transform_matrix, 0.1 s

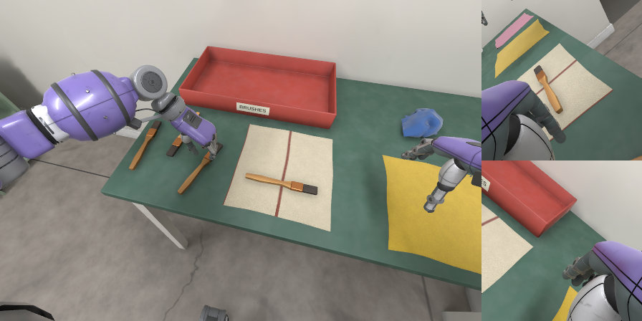R 433 -272 183, 0 0 -100, 99 14 0, 96, tips 15 -12 123, 21 106 124, 4 106 125, -13 107 122. L 449 210 77, 5 1 -100, 7 100 1, 19, tips 15 -23 124, 15 -71 126, 7 -43 74, -10 -40 66. Base. Head 15 55. Camera 137 19 548, 55 15 -82, 26 -97 0
right matrix: -0.138 0.990 0.004 0.433 0.990 0.138 0.004 -0.272 0.003 0.004 -1.000 0.183; gripper: 0.096; thumb: 0.015 -0.012 0.123; index: 0.021 0.106 0.124; middle: 0.004 0.106 0.125; ring: -0.013 0.107 0.122
left matrix: -0.996 0.073 0.050 0.449 0.074 0.997 0.007 0.210 -0.049 0.011 -0.999 0.077; gripper: 0.019; thumb: 0.015 -0.023 0.124; index: 0.015 -0.071 0.126; middle: 0.007 -0.043 0.074; ring: -0.010 -0.040 0.066
base: 0.000 0.000 0.000
head: 0.261 0.961

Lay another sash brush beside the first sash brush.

right matrix: -0.138 0.990 0.004 0.432 0.990 0.138 0.004 -0.272 0.003 0.004 -1.000 0.183
left matrix: -0.979 0.203 0.015 0.450 0.203 0.979 0.003 0.223 -0.014 0.005 -1.000 0.072; index: 0.014 -0.071 0.126; middle: 0.007 -0.044 0.074
